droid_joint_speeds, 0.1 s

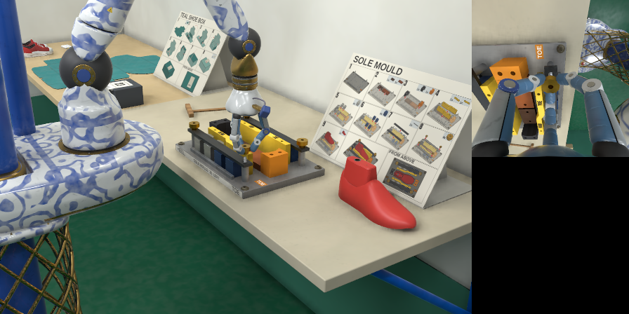R joints 24 22 6 128 -4 30 -163, 394 -113 933, 0 0 -100, -85 53 0, 23, tips 0 -18 146, 16 10 146, -18 10 147. Torso joints 591. Base. Camera -317 -1254 1487, 47 79 -40, 85 -52 -1

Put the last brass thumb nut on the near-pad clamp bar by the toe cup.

[0.02, 0.13, 0.04, -0.01, -0.11, -0.11, 0.11, 0.95, 0.000, 0.000, 0.000, 0.000, 0.000, 0.000, 0.000, 0.000, 0.000, -0.001, 0.000, 0.000, 0.00]
